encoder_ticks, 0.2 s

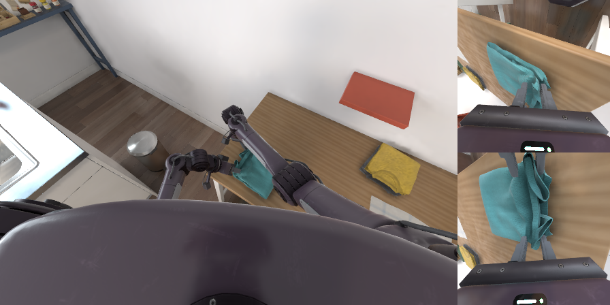R joints 37 -12 -40 42 7 -106 56, 503 -54 45, -24 -45 -86, 40 76 -52, 27. L joints -10 -3 -1 97 -68 -51 46, 391 7 46, 19 -63 -75, 40 75 -52, 27. Torso joints 816. Base. Camera 119 7 728, 46 5 -88, 10 -99 0
2471,1917,1592,2528,2130,838,2681,27,1932,2012,2042,3151,1274,1470,2574,27,816,0,0,2048

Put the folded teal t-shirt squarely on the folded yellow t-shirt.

2471,1914,1597,2528,2131,844,2680,30,1925,2016,2034,3163,1291,1463,2563,29,816,0,0,2048
